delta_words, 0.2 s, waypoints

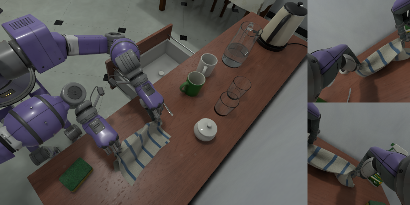R -69 602 179, 31 90 -30, 60 -44 -67, 0, tips 15 36 125, 17 50 125, 6 45 63, -10 43 55. L 50 609 303, 22 93 -29, -63 36 68, 0, tips 16 -49 124, 16 -64 125, 6 -45 63, -10 -44 56. Camera 1545, 7 85 52, 100 -8 0

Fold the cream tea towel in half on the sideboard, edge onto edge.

R left 17 down 28 away 18 tipaway 2 tipleft 2t501513496i503485494m500500500r500500500 L left 16 down 27 away 19 tipaway 2 tipleft 2t501490496i502511496m500500500r500500500
